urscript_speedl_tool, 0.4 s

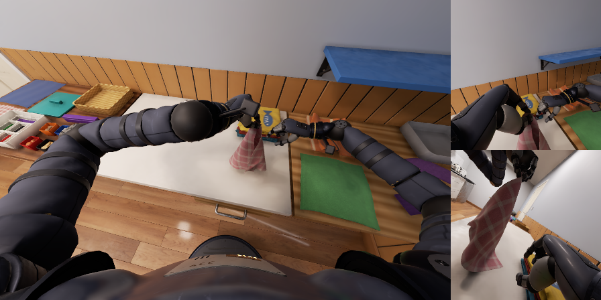R 200 478 409, -55 82 12, -76 -56 33, 21, tips 15 22 124, 15 72 125, 7 44 74, -10 40 66, -21 39 60. L 90 299 320, 60 79 13, -19 30 -93, 0, tips 15 -40 123, 17 -53 125, 6 -45 63, -10 -43 56, -22 -42 51. Base. Head 0 53. Camera 1376, 0 80 60, 100 0 0

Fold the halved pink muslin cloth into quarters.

speedl(in_tool([0.000, 0.000, 0.000, 0.00, 0.00, 0.00]), a=5) # right
rq_move(200) # right
set_thumb([0.000, 0.000, 0.000]) # right
set_index([0.000, 0.000, 0.000]) # right
set_middle([0.000, 0.000, 0.000]) # right
set_ring([0.000, 0.000, 0.000]) # right
set_little([0.000, 0.000, 0.000]) # right
speedl(in_tool([0.000, 0.000, 0.000, 0.00, 0.00, 0.00]), a=5) # left
rq_move(254) # left
set_thumb([0.000, 0.000, 0.000]) # left
set_index([0.000, 0.000, 0.000]) # left
set_middle([0.000, 0.000, 0.000]) # left
set_ring([0.000, 0.000, 0.000]) # left
set_little([0.000, 0.000, 0.000]) # left
set_base([0.000, 0.000, 0.000])
set_head([0.00, 0.00])
